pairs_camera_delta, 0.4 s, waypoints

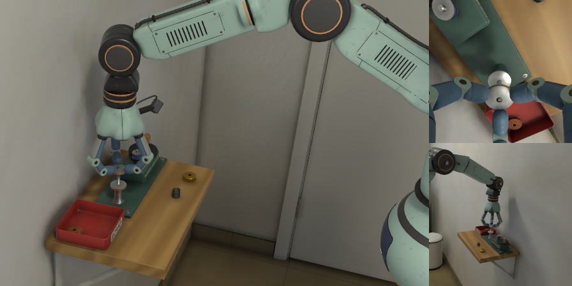R -187 53 1256, -9 86 50, 24 51 -82, 25, tips 0 -22 132, 17 10 133, -17 9 133. Camera 780, 9 -86 -51

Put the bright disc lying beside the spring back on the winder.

position x=-2 y=+22 z=+13 grip=-15 thumb thumb_x=+0 thumb_y=+8 thumb_z=-5 index index_x=-11 index_y=-7 index_z=-7 middle middle_x=+10 middle_y=-8 middle_z=-8
